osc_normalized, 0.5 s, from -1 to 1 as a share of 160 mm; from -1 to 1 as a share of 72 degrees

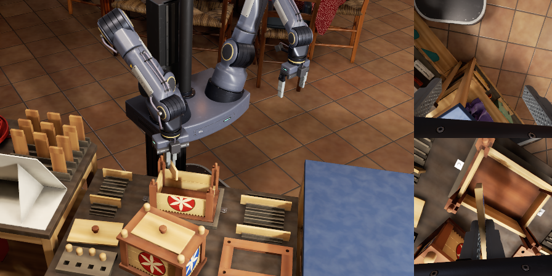R 353 -354 223, 0 0 -100, 24 97 0, 7. L 332 240 282, 0 0 -100, 0 100 0, 110. Base. Camera 1396 -1118 1350, -59 52 -62, 63 77 4

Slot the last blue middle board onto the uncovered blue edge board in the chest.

[0.403, 0.607, 0.002, -0.002, -0.004, -0.381, 1.00, 0.002, 0.000, -0.001, 0.000, 0.000, 0.000, -1.00, 0.000, 0.000, 0.000]
